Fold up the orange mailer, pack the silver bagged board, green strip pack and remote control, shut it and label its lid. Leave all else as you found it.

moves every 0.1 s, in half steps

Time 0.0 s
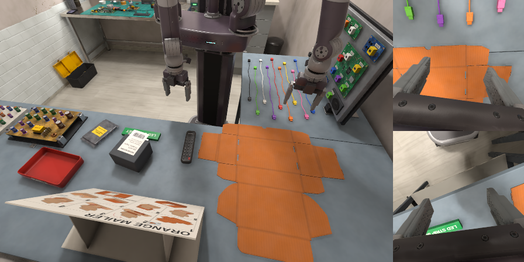C549 R477634422500600501591500459094e474510444 L604625394501600499591499459094e586506420

R500498502500500500460 L498498502500500500460
R492498506500488500460 L470500491500520500460
R480500509500470500460 L425506476500552500460
R472500511500460500460 L393508465500574500500
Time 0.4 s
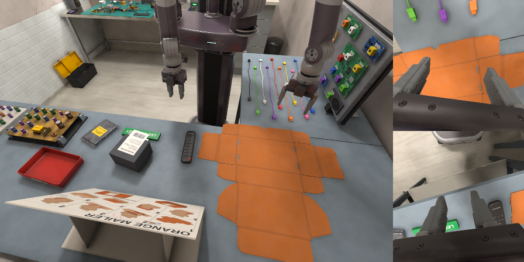C549 R474634424500600501596501473028e472510444 L594627390501600500578499437082e581506417

R470500511498456500460 L383508460500580500500
R470500513498456500486 L385510460498578502460
R471500515500456500500 L385510462498580504460
R474500513500458500500 L387510462500578502473
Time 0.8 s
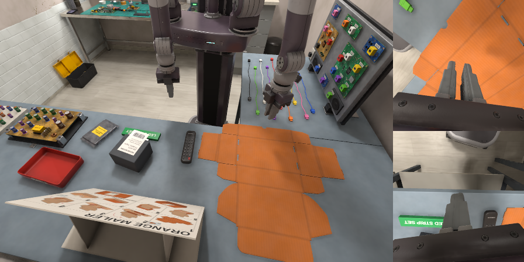C549 R468634426500600500600500506000e468509445 L569629381501600500529499404000e565507409

R474500511500456500500 L387510462500578502500
R472500511500456500500 L387510460500576502500
R470500513500458502500 L385510460500576502500
R472500513500458502500 L385510460500574502500
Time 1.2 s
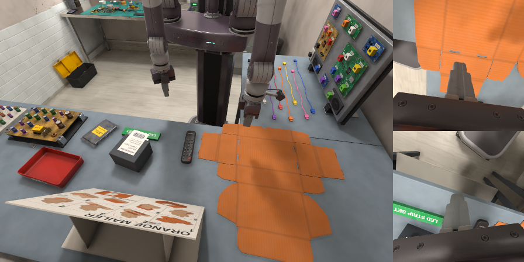C549 R462634428500600500593500538000e463509445 L544632372501600500473501404000e548512404

R472500513500456500500 L385510460500572504500
R472500513498458500500 L385510460500570504500
R472500513498458500500 L385510460498568502500
R480498509500468502500 L415506471498548502500
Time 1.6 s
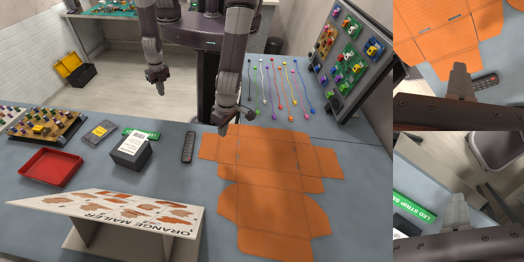C549 R456635430501600500576500565000e458509446 L520634363501600500429501429000e532519401

R492498506 L462502487500522502500
hold
R502498502500500500500
L500498502
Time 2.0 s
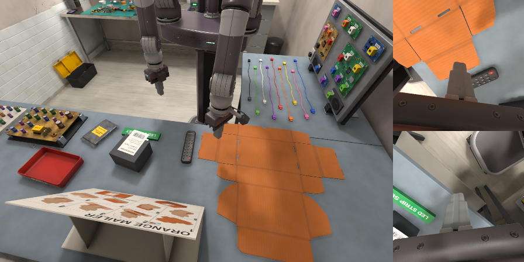C549 R456635430500600500574500567000e458509446 L517635362500600500426501433000e530521401

hold
hold
hold
hold
R500498504 L502496504
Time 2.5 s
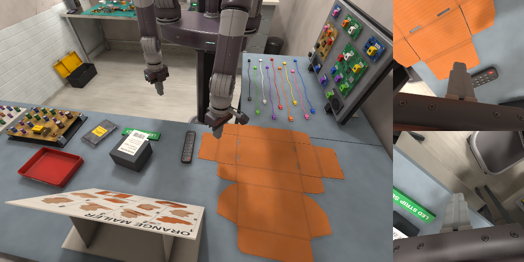C549 R455635430500600500574500567000e458509446 L517635362500600500426500433000e530521401

hold
L500496502
R500498502
hold
B500500501
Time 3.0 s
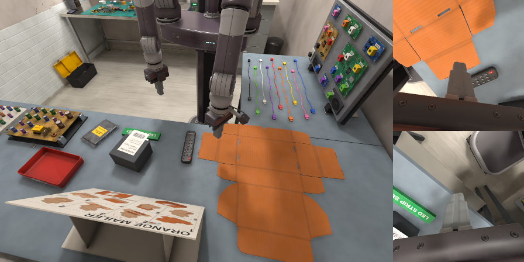C549 R455634431500600500574500567000e458508446 L517634362500600500426500433000e530521401

B502502508
B506505519
B510508532
B513511545
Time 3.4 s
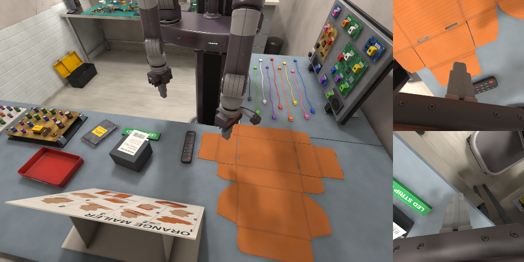C549 R461634423500600500569500572000e461509440 L528634359501600500431500428000e536521399

B515515555
B517517563
B519518569
B521519574
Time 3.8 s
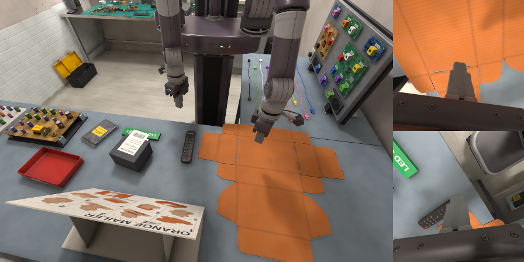C549 R482634404500600500553500585000e477508422 L560634355500600500446500416000e559521396

B521520575
B520520575
B519519571
B519518566
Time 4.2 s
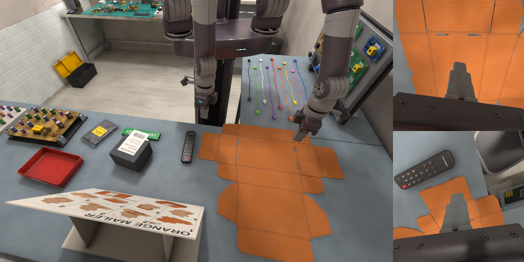C549 R509635388500600500534500594000e501508405 L596634357500600500466500406000e586521397

B517515559
B514513549
B510510537
B507506525
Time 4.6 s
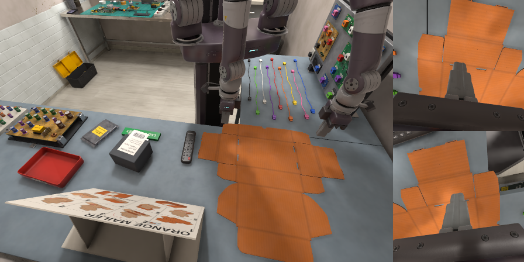C549 R528635381500600500520500598000e519508396 L618635362500600500480500402000e604520401

B503502512
hold
hold
hold
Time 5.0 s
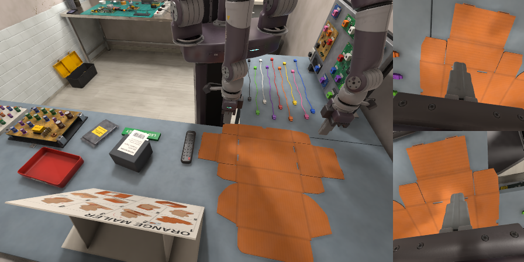C549 R528634381500600500519500598000e521508395 L619634363500600500481500402000e606521402

hold
R508542498 L496542498
R512586498 L490582496
R512598496 L488592496
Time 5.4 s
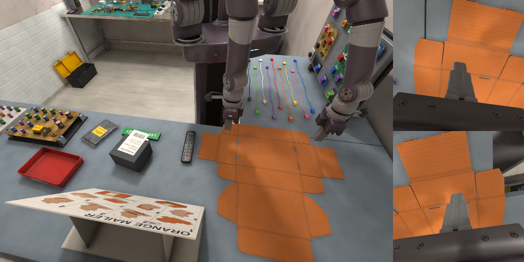C549 R530646380500600500519500598000e524517391 L618646362500600501481501402000e606528399

R510592498 L490586496
R506576502 L494570500
R502558504 L496554504
R500542504 L498538504
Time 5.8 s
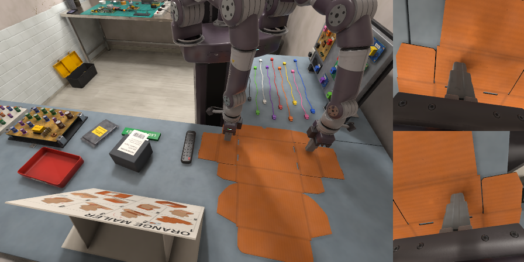C549 R532662380500600500519500598000e528533386 L617661362500600501481501402000e606542396

R500526502 L498526502
R498516500 L500516500
R498512500 L500510500
R498514500
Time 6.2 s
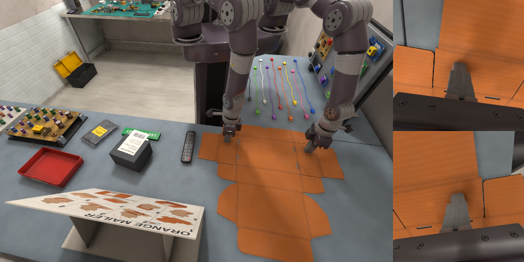C549 R532664380500600500519500598000e528537386 L617663362500600500481500402000e606546395

hold
hold
R498508502 L498508500
R498504500500498500500 L498504504500498500500
R490502486500488500500 L495504518500488500500
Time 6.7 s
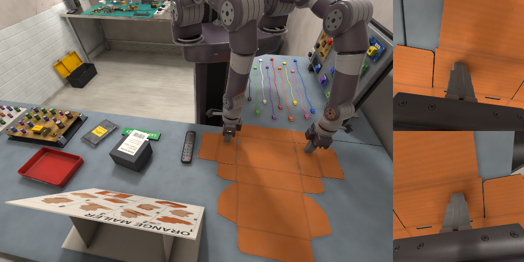C549 R532664380500600500519500598000e528537386 L617663362500600500481500402000e606545396

R483502467500478500500 L493504534500478500500
R481502457500472500500 L491504546502472500500
R483502455498472500500 L488504548502470500500
R487502454498472500500 L487504546502472500500
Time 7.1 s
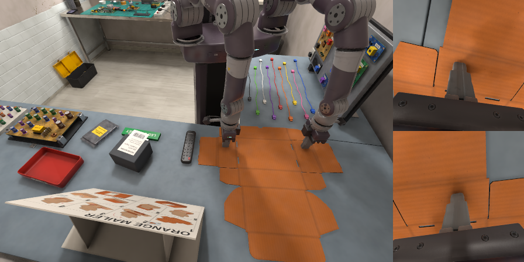C549 R528664372500600500500500600000e524537382 L615663368500600499500499400000e606542397

R492502452500472500500 L484504548502472500500
R494502450498472500500 L483504545502472500500
R493502456498474500500 L483502539502474500500
R495502474498484500500 L487502526502484500500
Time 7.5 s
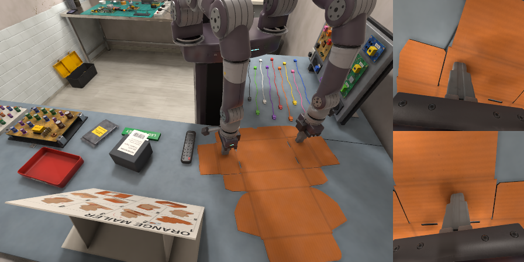C549 R527664363500600500480500598000e521539378 L612663377500600499520499402000e606539398

R498498490 L494500514
R498482498 L498484504
R494460506 L502462508
R469440529 L515438536
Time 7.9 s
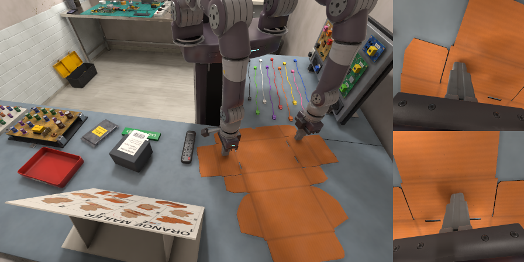C549 R527660361500600500477500597000e520535379 L612659378500600500522500403000e605535399

R440426550 L530424569
R428420560 L535420583
R430426556 L535424579
R457456535 L522454549
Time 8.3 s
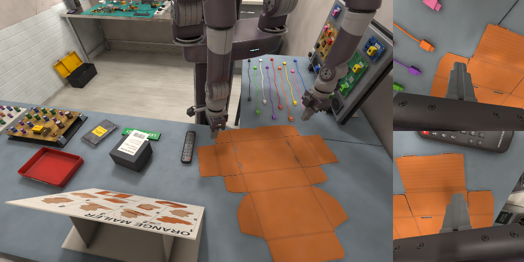C549 R513644372500600499478501597000e510517384 L619643394500600499522499402000e612518410

hold
R498500500
R500500500
hold
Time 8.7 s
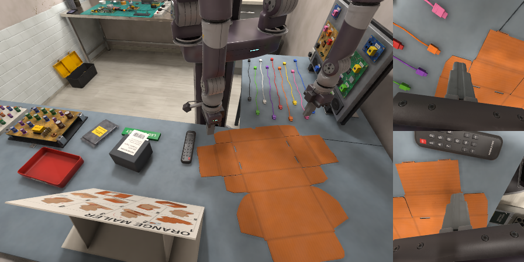C549 R511642373500600500478500597000e509515384 L620641396500600500522500402000e612516411

hold
R498498504 L498496506
R498498504
hold
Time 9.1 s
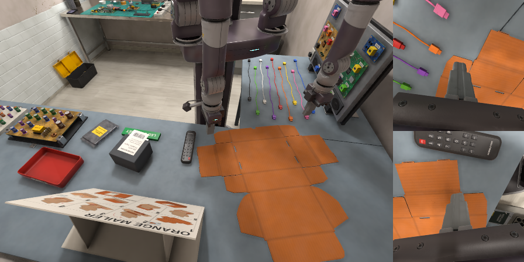C549 R511642374500600500478500597000e509515384 L620641397500600500522500402000e612516412

hold
R503530516496510498500 L508532490504508502500
R507562530492518498500 L515562480506516504500
R509570530492518498500 L515570480506516504500
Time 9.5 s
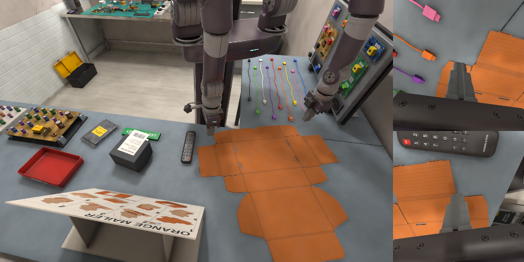C549 R512651378501600497486504599000e511521383 L622650394498600503515504401000e615523408

R505560522494512498500 L513560484504514502500
R502550514498506498500 L506550494
R500540508 L500540500
R500532504 L498532502498500500500
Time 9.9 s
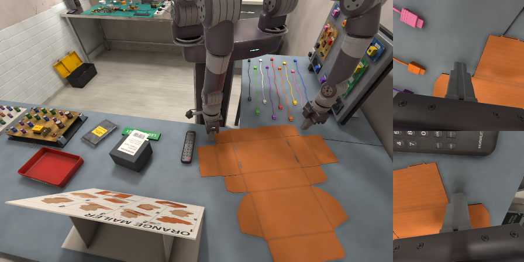C549 R513661380501600495490505599000e513533380 L623660392498600505510505401000e617535405

R500524502 L500524502
R500516500 L500516502
R500510500 L498510500
R506506500 L492504500
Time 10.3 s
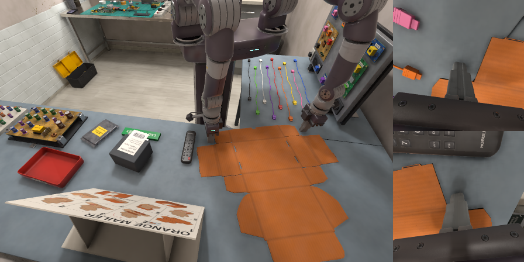C549 R513664380501600495490505599000e513537380 L623663392498600504511504401000e617538404

R512504502 L484504499
R518504503 L480504499
R518504503 L482504499
R512504502 L486502502
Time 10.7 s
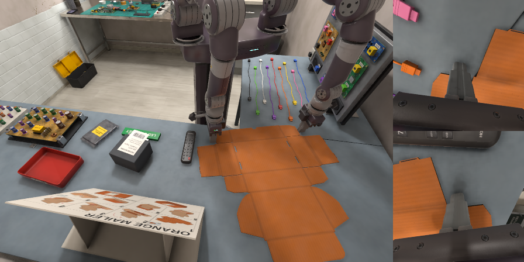C549 R515664381500600495490505599000e516537381 L621663392499600504511504401000e615538403

R508502500 L490500502
R508498500 L490498502
R508494500 L490494502
R506494500498500496500
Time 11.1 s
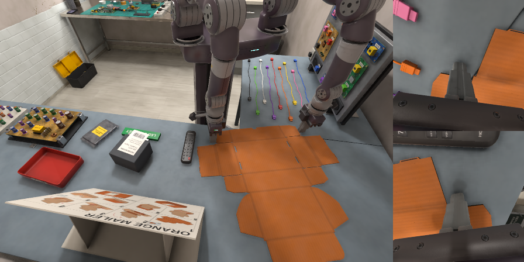C549 R515664381500600495490505599000e517537381 L621663391499600504510504401000e615538403

hold
L490498506
hold
hold
R508498500
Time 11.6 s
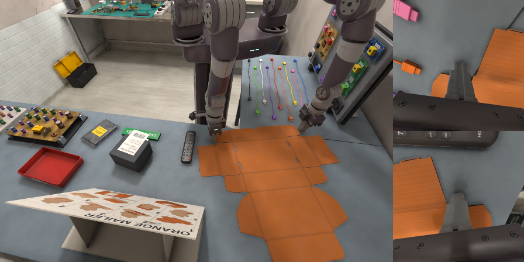C549 R515664381500600495491505599000e517536381 L621663391499600504510504401000e615537403

R508496500 L488498504
R510488498 L486492504
R512480498 L486482506
R514472498 L482474505
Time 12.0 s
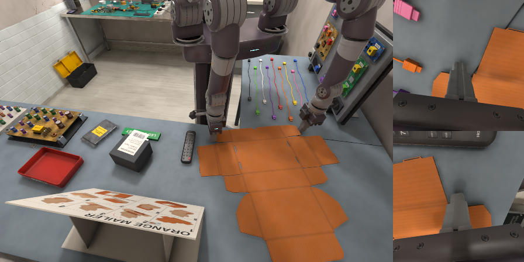C549 R516662380500600494490506599000e517534382 L620661392499600505510505401000e614536404

R512466504 L488472500
R514460502 L500490500
R522460505 L508516502
R538460505502500498500 L510528502
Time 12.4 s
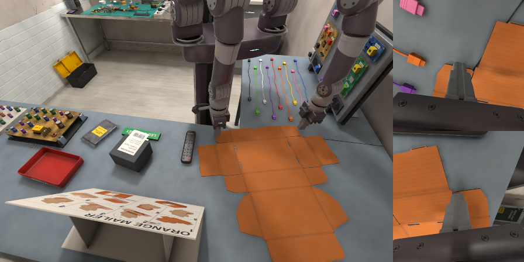C549 R520654381501600494490506599000e519526385 L619659392498600504510505401000e614535404

R554462506 L508526502
R564474508 L504514502
R568488510502500498500
R568504508 L500502502
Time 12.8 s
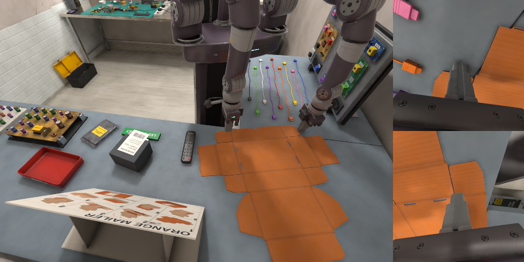C549 R533649382502600495490505599000e528521391 L621663392497600504510505401000e615538404

R566520506
R556534506
R544542503
R530544501
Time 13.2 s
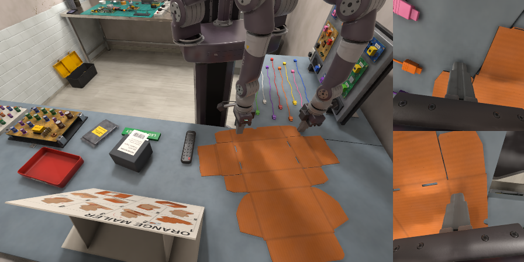C549 R545656384502600496490504599000e538528393 L621663392497600504510505401000e615538404

R518538501 L498502502
R510528500500500498500 L494502502
R504520500 L490498502
L488482502
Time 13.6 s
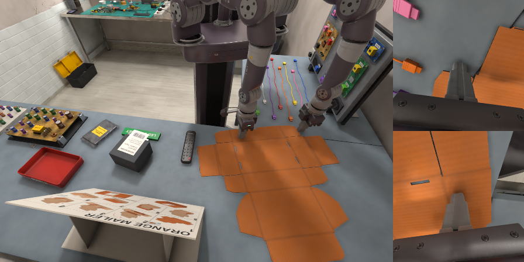C549 R548663384502600496491504599000e540535393 L620663392497600504510505401000e615538403

R498500500 L486462500
L478448499
L468446499
L454450497502500498500
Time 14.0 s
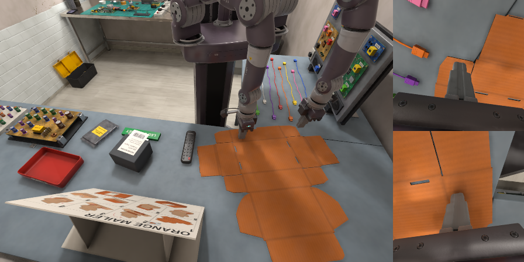C549 R548663384503600496491504599000e540536393 L616655391498600504510504401000e610528404

L444460496
L436474496
L430488496
L430504496500500500500
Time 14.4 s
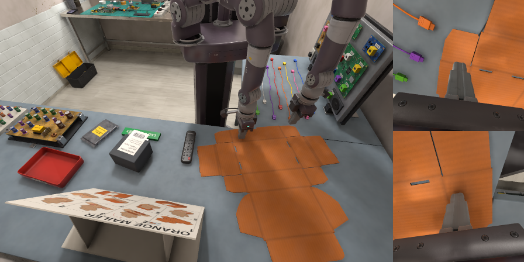C549 R548663384503600496491504599000e540536393 L602647390499600505510505401000e599522403

L434518496
L444534496
L456544497500500500500
L472546499
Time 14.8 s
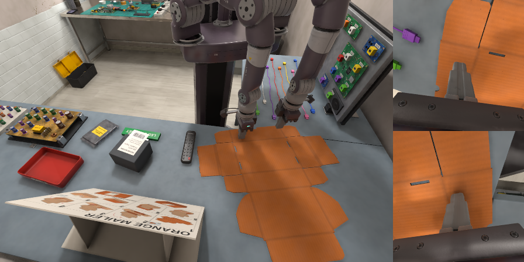C549 R548663384503600496491504599000e540536393 L591653389499600505510505401000e589529399

L484540499500500500500
L490528500
L494516502
R498492502 L498502502
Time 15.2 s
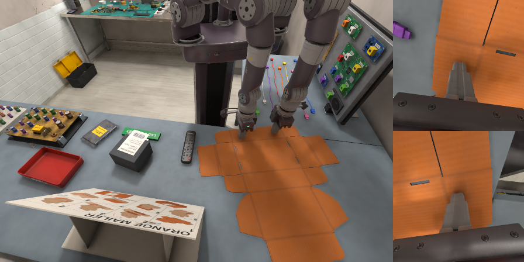C549 R548663384503600496491504599000e540536393 L587661388499600506510506401000e587535397

R496484502 L502488502
R490464500 L510464502
R482446499 L518446503
R470440499 L528440503
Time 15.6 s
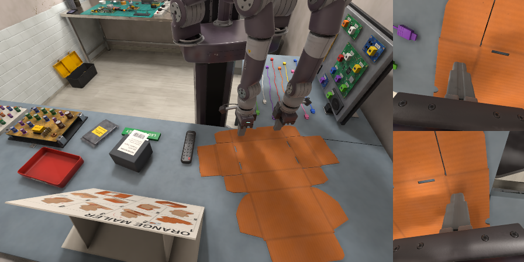C549 R546655383503600496491504599000e537528394 L590654388499600505510505401000e589529399

R460444499 L534444505
R460448499 L536448505
R464454499500500502500 L532454505
R478472499 L520472503
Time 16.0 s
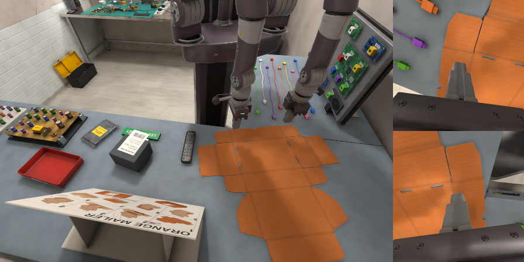C549 R538644383503600496491504599000e530517395 L597643389499600505510505401000e595518404

hold
L500498500500500500500
R498500502
hold
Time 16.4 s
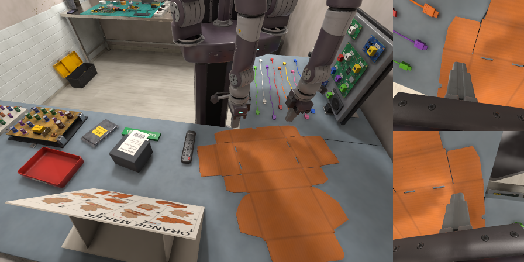C549 R537643383503600496490504599000e529516394 L598642389499600505510505401000e595517404

hold
hold
hold
R500500500 L498500500
R500500498 L498500498
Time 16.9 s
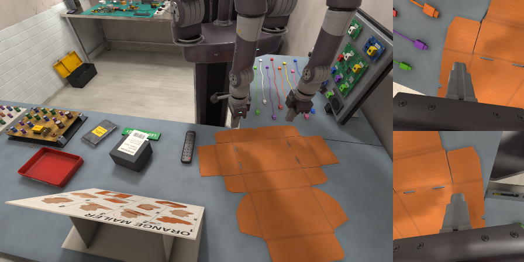C549 R537643383503600496491504599000e530516394 L598642389499600505510505401000e595518404

hold
hold
hold
R460516503500500502500 L536516505498500500500
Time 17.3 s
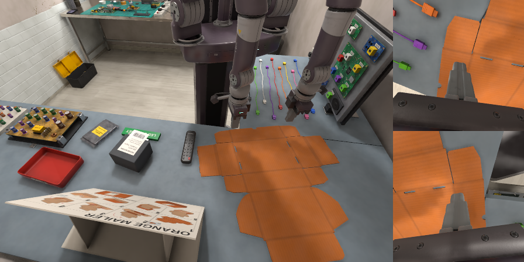C549 R536644382502600496490504599000e530516393 L599642389499600505510505401000e595518404

R420536503502500504500 L570532506496502498500
R410546501504500504500 L582540507496502498500
R414546501504502504500 L582540507494500498500
R430546504502502504500 L574540508494500496500
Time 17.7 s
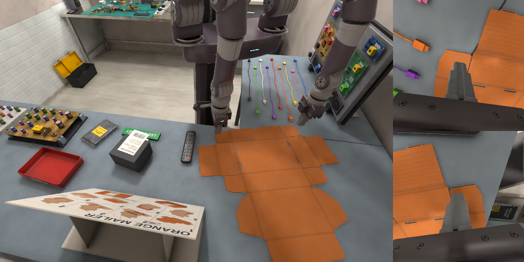C549 R518653382500600499491501600000e520524384 L617651390500600502510502400000e609525405

R448544504500500504500 L560540506
R468540503 L536540505
R484536501500500502500 L514540502498500498500
R494528502 L502534500
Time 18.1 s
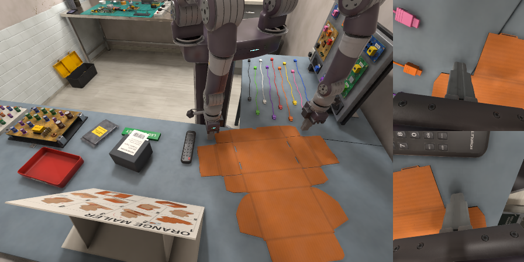C549 R513662383498600500491500600000e515534380 L623661391501600501510501400000e616534405

R498520502 L500524500
R500512502 L500516502
R500508502 L498510502
R506506502 L492504500
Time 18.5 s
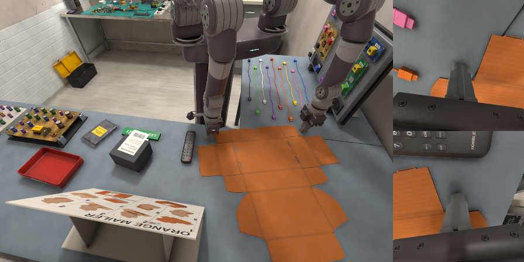C549 R513664383498600499491501600000e515537379 L623663391502600500510500400000e616538404

R514506504 L486506500
R520508503 L480506499
R520508503 L478506499
R516508501
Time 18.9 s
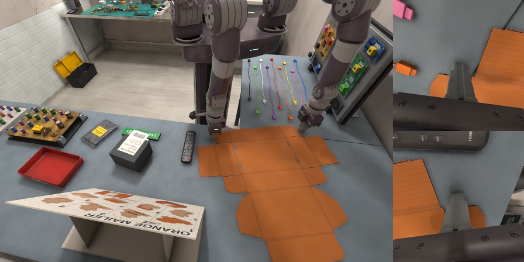C549 R515664383497600500491500600000e518537380 L621663390503600500510500400000e613538404

L490506504
hold
hold
R512504500500500496500 L490504504500502504500
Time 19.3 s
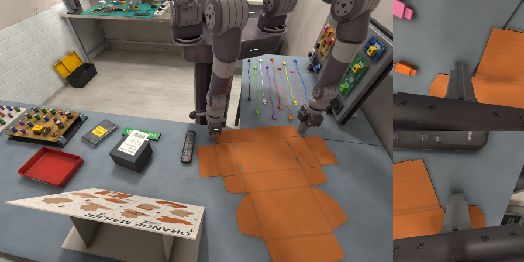C549 R515664383497600499491500600000e519537380 L621663390503600500510500400000e613539404

R512502500500500494500 L490500504
R510498500 L490498506500500504500
R510494498500498494500 L490494508500500506500
R510492498 L488492510
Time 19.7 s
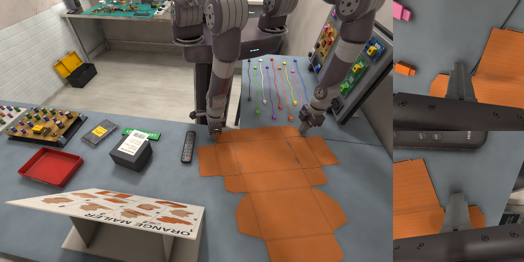C549 R515664384498600500491499600000e518537380 L621663390501600499509499400000e614537403

R508488498498500492500 L486490510500500506500
R508486498 L486490508502500506500
R510488496498500492500e498492502 L486490506502500506500e500494502
R506494500
